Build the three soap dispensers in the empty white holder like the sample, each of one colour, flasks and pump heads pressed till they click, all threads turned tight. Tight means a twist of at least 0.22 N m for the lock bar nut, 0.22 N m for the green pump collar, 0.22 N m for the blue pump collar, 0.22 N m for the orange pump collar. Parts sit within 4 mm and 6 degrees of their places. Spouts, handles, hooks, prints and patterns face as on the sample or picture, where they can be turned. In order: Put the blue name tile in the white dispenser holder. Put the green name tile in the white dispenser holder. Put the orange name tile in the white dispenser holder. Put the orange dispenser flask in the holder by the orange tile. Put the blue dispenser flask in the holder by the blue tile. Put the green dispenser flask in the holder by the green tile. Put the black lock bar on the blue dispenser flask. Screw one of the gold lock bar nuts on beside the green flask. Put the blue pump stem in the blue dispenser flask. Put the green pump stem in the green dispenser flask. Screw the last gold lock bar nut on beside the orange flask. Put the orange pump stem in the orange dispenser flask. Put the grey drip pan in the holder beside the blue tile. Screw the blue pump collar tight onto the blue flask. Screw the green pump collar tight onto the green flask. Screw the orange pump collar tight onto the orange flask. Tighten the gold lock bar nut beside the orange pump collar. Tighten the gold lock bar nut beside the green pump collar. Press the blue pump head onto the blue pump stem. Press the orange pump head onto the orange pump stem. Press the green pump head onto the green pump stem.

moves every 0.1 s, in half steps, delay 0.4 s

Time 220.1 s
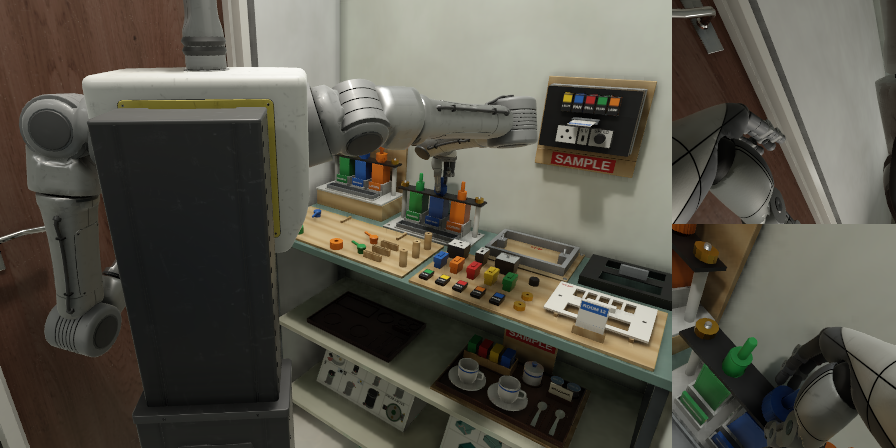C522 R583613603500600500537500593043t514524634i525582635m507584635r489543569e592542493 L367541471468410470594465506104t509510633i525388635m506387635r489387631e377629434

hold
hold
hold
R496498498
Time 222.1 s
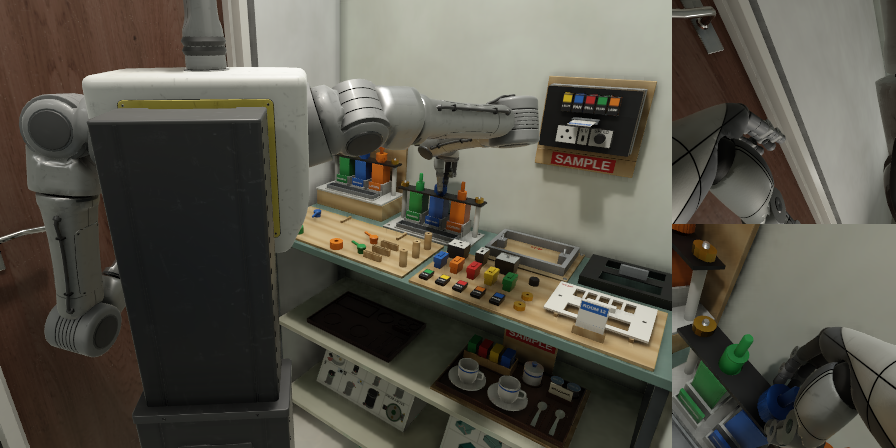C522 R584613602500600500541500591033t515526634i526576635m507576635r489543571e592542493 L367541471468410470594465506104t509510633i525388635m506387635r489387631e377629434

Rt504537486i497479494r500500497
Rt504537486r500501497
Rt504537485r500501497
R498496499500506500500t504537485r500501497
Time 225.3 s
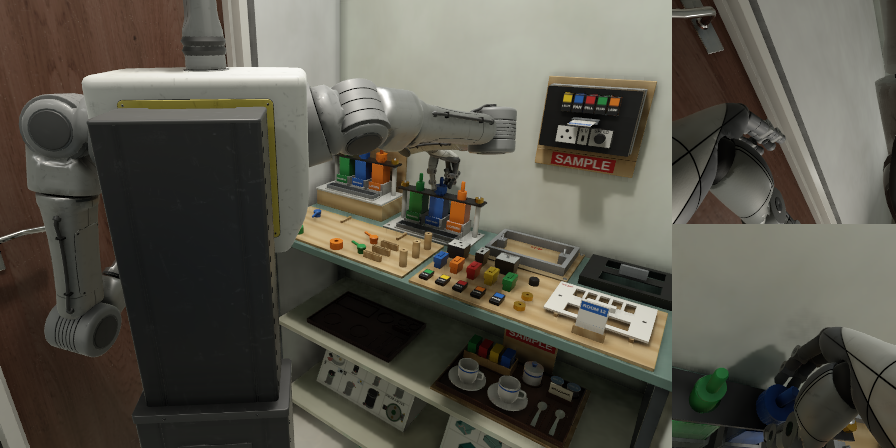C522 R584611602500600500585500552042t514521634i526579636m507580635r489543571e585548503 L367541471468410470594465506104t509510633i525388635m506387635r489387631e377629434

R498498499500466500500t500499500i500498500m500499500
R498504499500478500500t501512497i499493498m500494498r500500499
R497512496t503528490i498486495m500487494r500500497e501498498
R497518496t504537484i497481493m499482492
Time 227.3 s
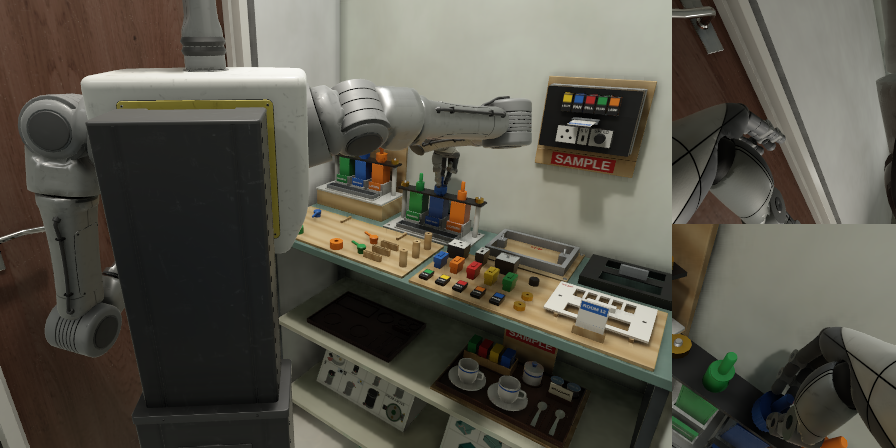C522 R584609603500600500558500581017t516532634i525567635m506563633r489545562e590543496 L367540470468410470594465506104t509510633i525388635m506387635r489387631e377629435

R497474494t499493500i500508500m501515503r500499506
R498458495t499497501i501502501m500507503r500499506
R494450494t499493501i501504501m500505501r500499505
R487450495t499494500i500505500m500505500r500499504
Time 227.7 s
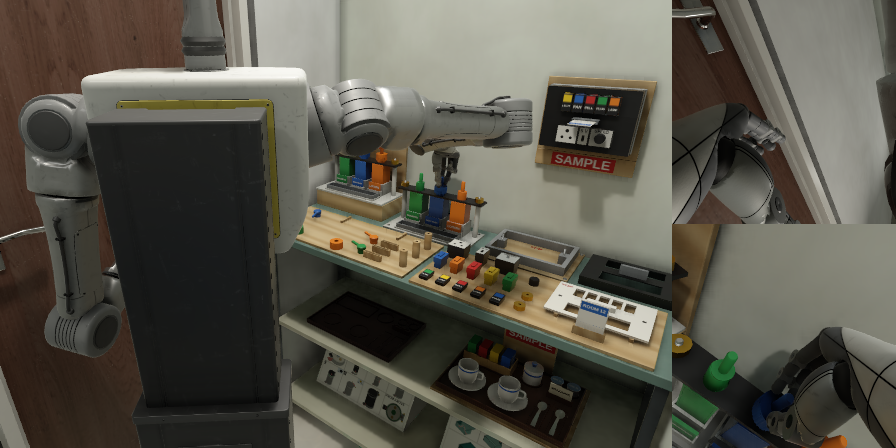C522 R584609603500600500558499581016t516533633i525568635m506562632r489546562e590543496 L367541471468410470594465506104t509510633i525388635m506387635r489387631e377629435

R468462496t499491500i500509500m500509500
R445482492t498491500i500509500m500509500
R420502492i500506500
R405516491500502500500e484520525
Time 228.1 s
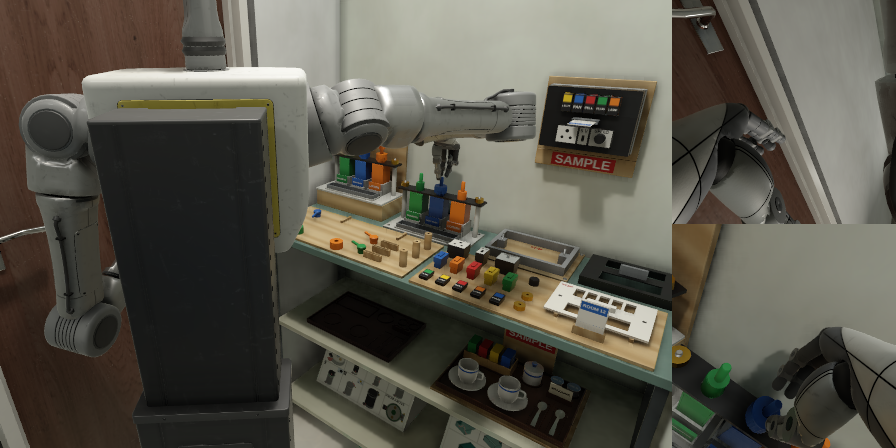C522 R583601602500600500559499581029t515528634i526573636m507573635r489544570e591539495 L367540471468410470594465506104t509510633i525388635m506387635r489387631e377629434

R398526490e478526531
R397528489e474534534
R397530489e470538538
R398530490499502502500e466538541
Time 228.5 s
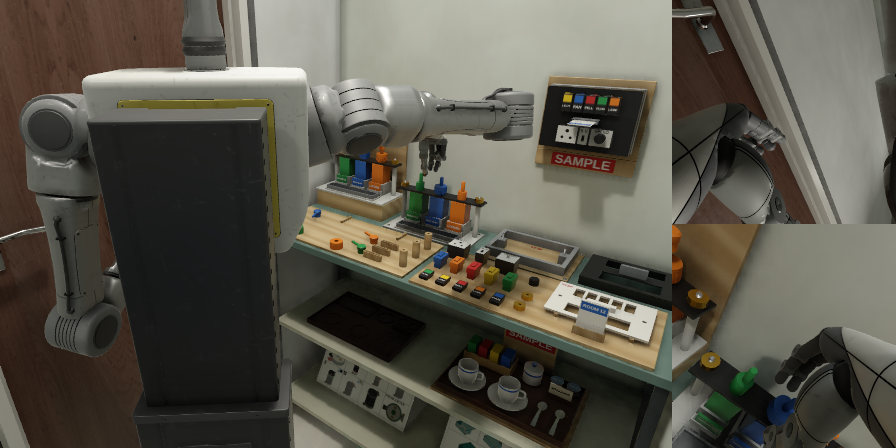C522 R568599601500600501559499581048t513519634i526583636m507583635r489544571e590540498 L367541471468410470594465506104t509510633i525388635m506387635r489387631e377629435

R398528490e463536542
R398528490
R397526489
R398528487498502499500
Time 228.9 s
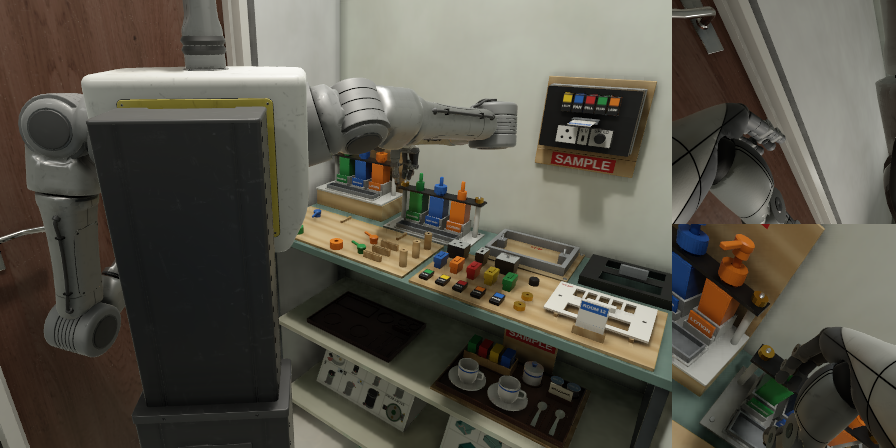C522 R549605599500600501560499580049t513518634i526583636m507584635r489544571e586546503 L367541471468410470594465506104t509510633i525388635m506387635r489387631e377628434

R399528488
R398528490e440536542
R398528490e436532542
R397530489e429536541
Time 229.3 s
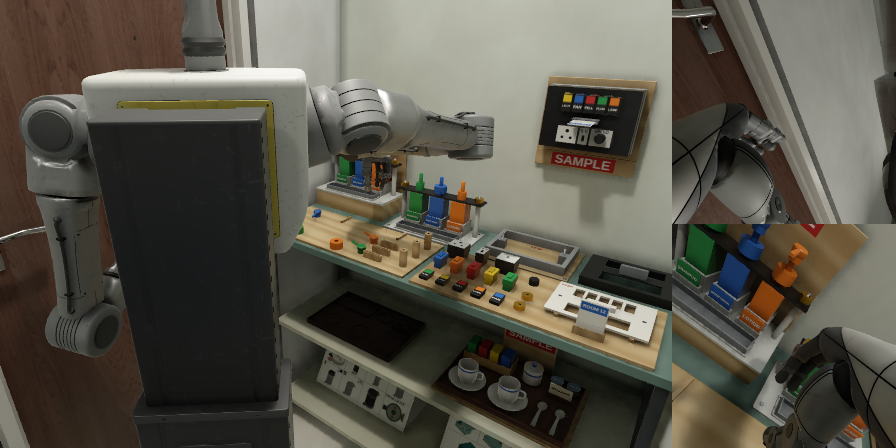C522 R527612597500600501561500580049t513518634i526583635m507584635r489544571e577554512 L367540471468410470593465506104t509510633i525388635m506387635r489387631e377629435

R398528490500502500500e425538536
R398526490e422536535
R398528490e419534531
R401532489e419532526
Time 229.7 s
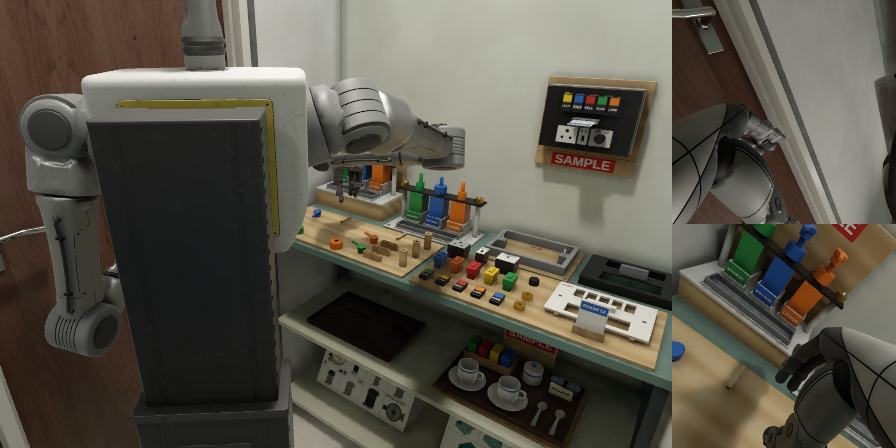C522 R505618594500600500561500579049t513518634i526583635m507584635r489544571e564562521 L367541471468410470593465506104t509510633i525388635m506387635r489387631e377629435

R406536489502502501500e419530522
R418538491
R445538492
R471534495
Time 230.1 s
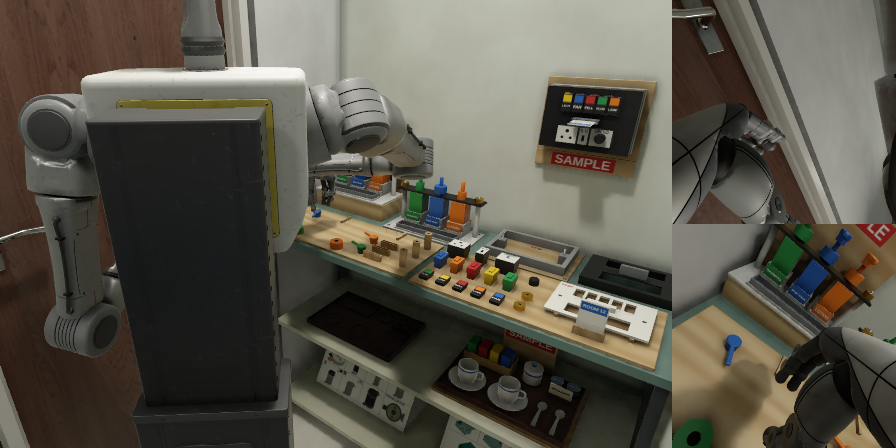C522 R483625592500600500562500578049t513518634i526583635m507584635r489544571e547570528 L367541471468410470593465506104t509510633i525388635m506387635r489387631e377629434

R490518497
R499504497
hold
hold
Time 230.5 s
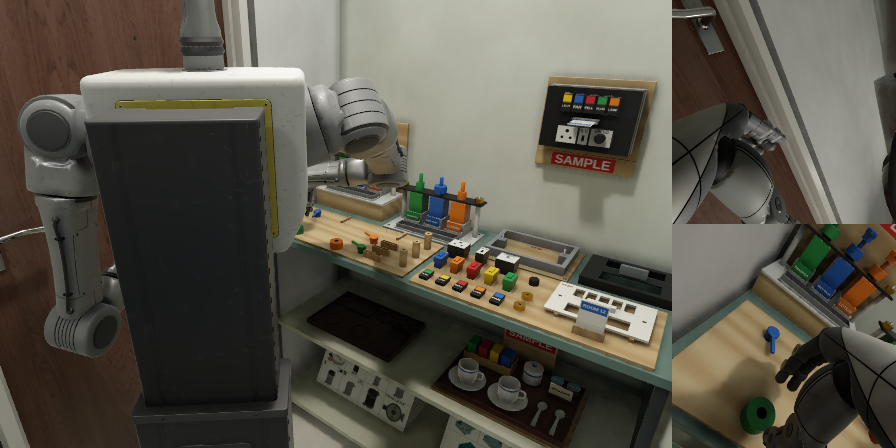C522 R467634591500600500563500578049t513518634i526583635m507584635r489544571e531577530 L367541471468410470593465506104t509510633i525388635m506387635r489387631e377629435

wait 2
R503498499
hold
R504500497
hold
R501498498
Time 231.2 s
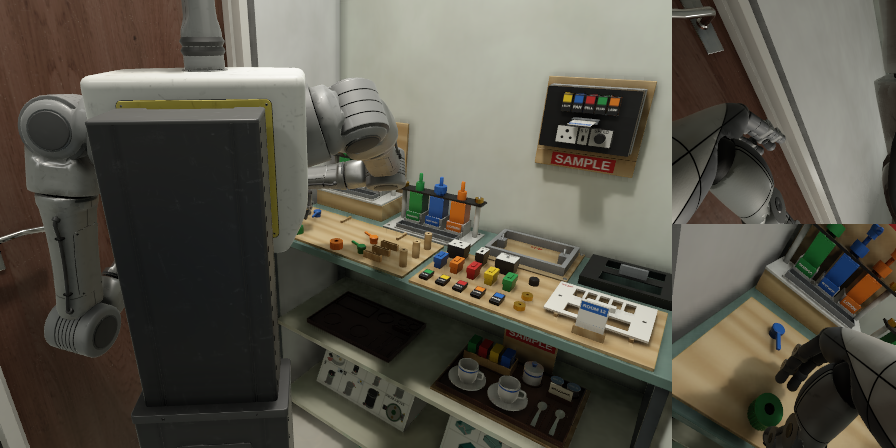C522 R467635590500600500563500578049t513518634i526583635m507584635r489544571e531578530 L367541471468410470593465506104t509510633i525388635m506387635r489387631e377629435

hold
R498504499
R498514499
R500520500
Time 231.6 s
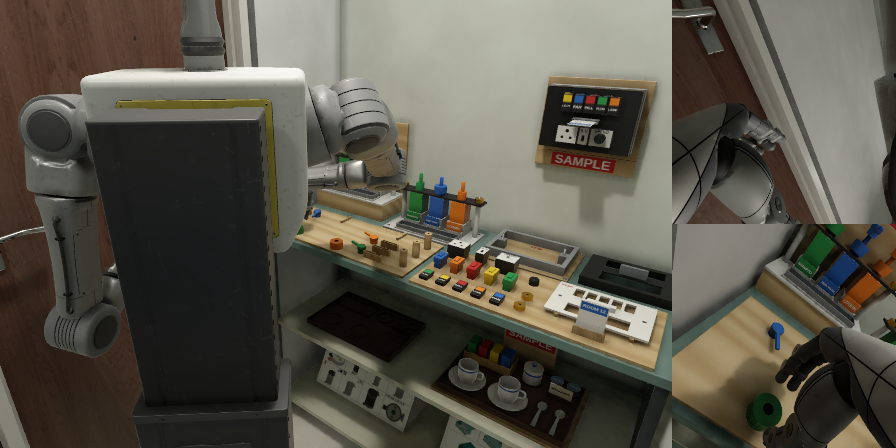C522 R468635591500600500563500578049t513518634i526583635m507584635r489544571e531578530 L367541471468410470593465506104t509510633i525388635m506387635r489387631e377629435

R501524498
R499524497t501504500i500496500m500497500
R499522497500500500500t501506500i500495500m500495500
R501516498i500495500m500495500
R501506498t501504500i500495500m500495500
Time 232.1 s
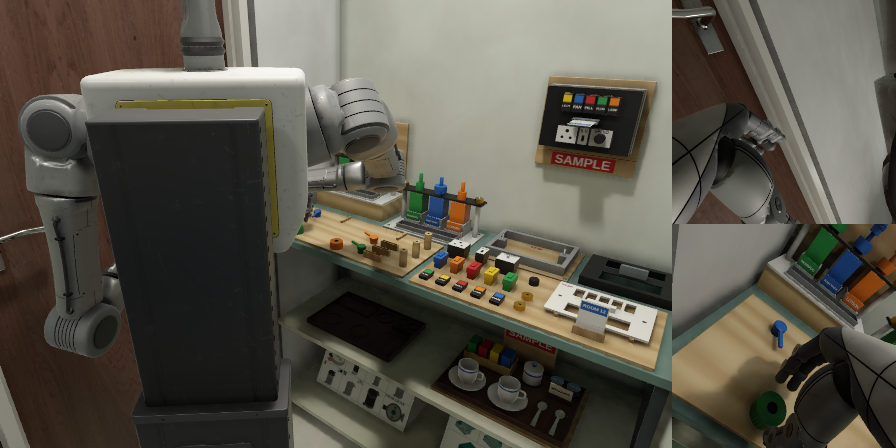C522 R467638591500600500563500578049t513518634i526583635m507584635r489544571e530579530 L367541471468410470593465506104t509510633i525388635m506387635r489387631e377629435

Rt501503500i500495500m500495500
Rt501503500i500495500m500495500
Rt500499500i500494500m500495500
Rt500503499i500498499m500499499
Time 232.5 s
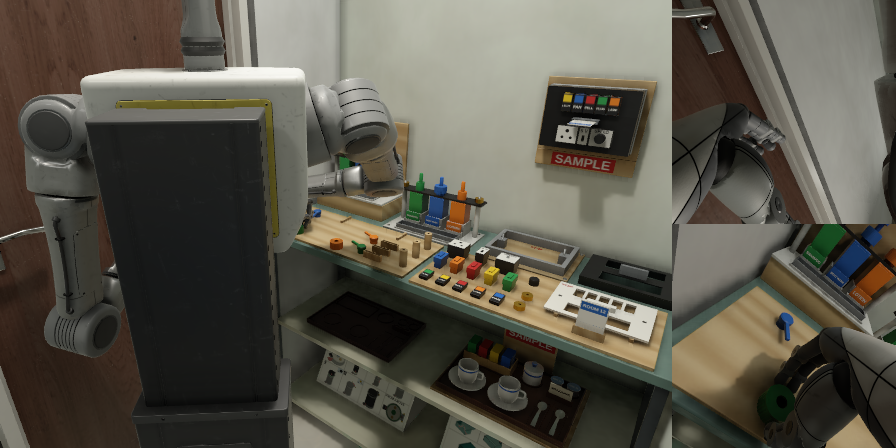C522 R467643591500600500563500578040t514523634i526579635m507579635r489544571e529582529 L367541471468410470593465506104t509510633i525388635m506387635r489387631e377629435

Rt501509498i499497499m500498499r500500498
R501488498t502516497i499496499m500497498r500500497e501488507
R503470499500498500500t501516497i499494499m500495498r500500497
R519452503500494500500t501514497i499492498m500493498r500500497
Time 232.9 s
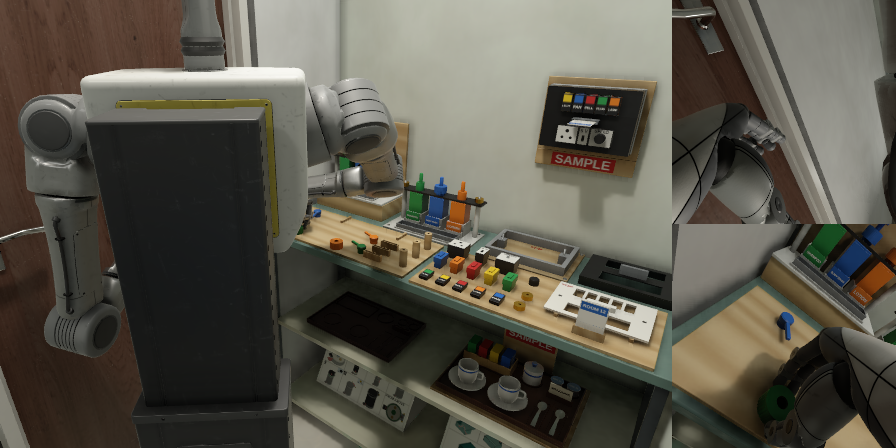C522 R467643591500600500563500578035t514524634i526574636m507575636r489544571e529582528 L367541471468410470593465506104t509510633i525388635m506387635r489387631e377629435

R545444506500490500500t501513497i499491498r500500497
R568442513500488500500t501513497r500500497
R586448518500486500500t501513497r500500497e581454490
R595454518500484500500t501514497r500501497e588450482
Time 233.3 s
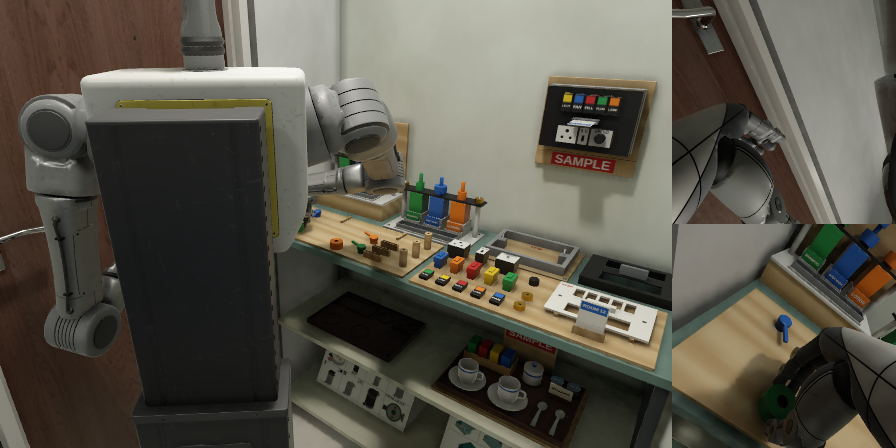C522 R468639591500600500562500579032t515526634i526575636m507575635r489544568e532578530 L367541471468410470593465506104t509510633i525388635m506387635r489387631e377629434

R597458519499484502500t501514497r500501497e584452476
R597458519497484501500t501514497r500501497e578454470
R595458518500484500500t501514497r500501498e572454469
R595458518500484500500t501514497r500501498e569452465
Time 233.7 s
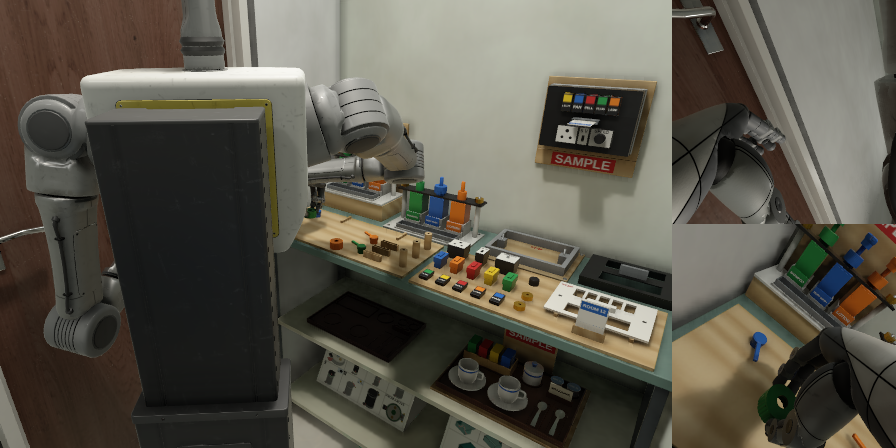C522 R481629594500600500555499583032t515526634i526574635m507575635r489544565e544572528 L367541471468410470594465506104t509510633i525388635m506387635r489387631e377629434

R595460518500486500500t501514497r500501499e564454462
R595458518500486500500t501514497r500501499e557454463
R595458518500484500500t501514497e553452461
R595458518500484500500t501514497
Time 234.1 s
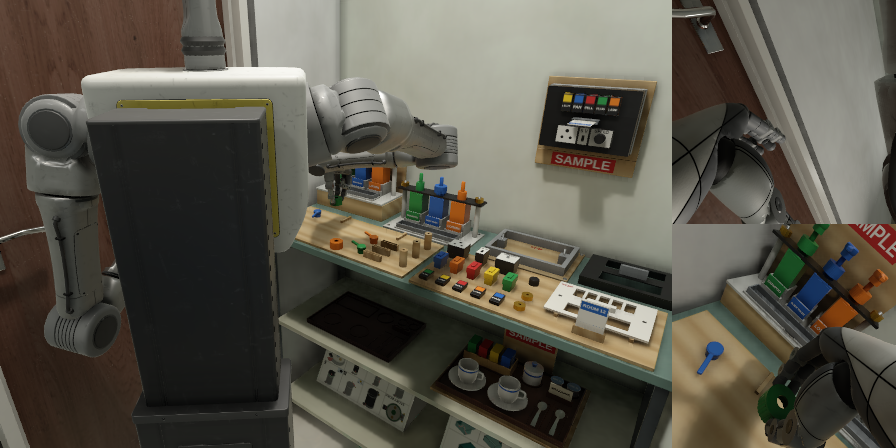C522 R502620599500600500544500590032t515526634i526574635m507575635r489545561e562561522 L367541471468410470594465506104t509510633i525388635m506387635r489387631e377629434

R595458518502486501500t501514497
R595458518503486499500t501514497
R595458518501484498500t501514497
R592458519500484500500t501514497
